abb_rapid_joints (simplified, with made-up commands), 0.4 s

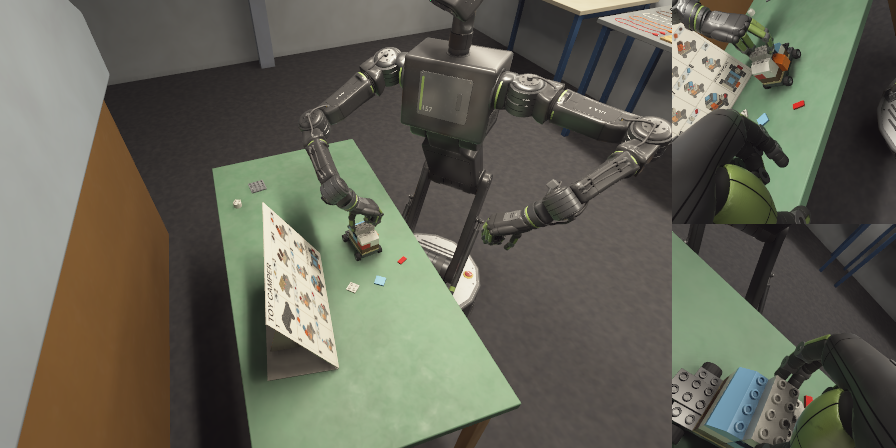R joints 65 27 -80 78 104 -90 -101, 416 -93 855, 1 0 -100, -85 53 -1, 57, tips 15 8 125, 24 81 125, 6 81 125, -10 43 56, -22 41 51. L joints 81 81 -95 109 119 -59 -67, 369 303 941, -1 -1 -100, -12 99 -1, 25, tips 16 -19 124, 15 -74 125, 6 -44 74, -10 -40 66, -22 -39 59. Torso joints 454. Base. Camera 1228 384 1773, -58 -42 -69, -55 84 -5
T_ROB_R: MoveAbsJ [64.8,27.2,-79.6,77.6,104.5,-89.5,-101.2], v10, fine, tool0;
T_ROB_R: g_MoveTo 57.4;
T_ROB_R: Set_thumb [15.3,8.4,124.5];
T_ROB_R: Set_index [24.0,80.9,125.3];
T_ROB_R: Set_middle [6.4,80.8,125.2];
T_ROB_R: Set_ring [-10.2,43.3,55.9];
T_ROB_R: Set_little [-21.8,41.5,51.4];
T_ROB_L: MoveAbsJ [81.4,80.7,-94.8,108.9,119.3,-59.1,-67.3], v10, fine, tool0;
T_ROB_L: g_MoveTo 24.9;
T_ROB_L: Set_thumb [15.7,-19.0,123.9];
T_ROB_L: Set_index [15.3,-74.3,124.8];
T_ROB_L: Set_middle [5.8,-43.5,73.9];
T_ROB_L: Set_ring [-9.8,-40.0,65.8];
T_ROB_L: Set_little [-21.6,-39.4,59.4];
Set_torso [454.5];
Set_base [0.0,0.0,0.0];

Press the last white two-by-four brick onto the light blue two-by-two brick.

T_ROB_R: MoveAbsJ [63.8,26.5,-79.7,75.8,104.4,-89.4,-102.5], v30, fine, tool0;
T_ROB_R: g_MoveTo 42.5;
T_ROB_R: Set_thumb [17.9,44.1,117.4];
T_ROB_R: Set_index [22.4,62.3,122.3];
T_ROB_R: Set_middle [6.2,62.2,120.2];
T_ROB_R: Set_ring [-10.3,43.6,55.6];
T_ROB_R: Set_little [-21.0,40.6,52.2];
T_ROB_L: g_MoveTo 24.6;
T_ROB_L: Set_thumb [15.6,-18.9,123.9];
T_ROB_L: Set_index [15.3,-73.5,124.8];
T_ROB_L: Set_middle [5.7,-43.9,73.6];
T_ROB_L: Set_ring [-9.9,-39.9,65.8];
T_ROB_L: Set_little [-21.4,-39.5,59.4];
